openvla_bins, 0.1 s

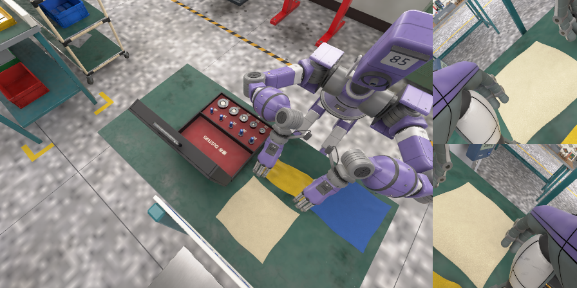R 198 89 817, 1 45 89, -55 75 -37, 58, tips 15 10 124, 21 84 125, 4 84 125, -13 84 122. L 325 191 766, 1 45 89, 81 -53 26, 59, tips 15 -10 125, 21 -84 125, 4 -84 125, -13 -85 122. Base. Camera 919, -1 -45 -89

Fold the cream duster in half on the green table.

122 137 130 128 128 128 169 128 128 128 128 128 128 128 128 128 128 128 128 122 137 129 128 128 128 169 128 128 128 128 128 128 128 128 128 128 128 128 128 128 128
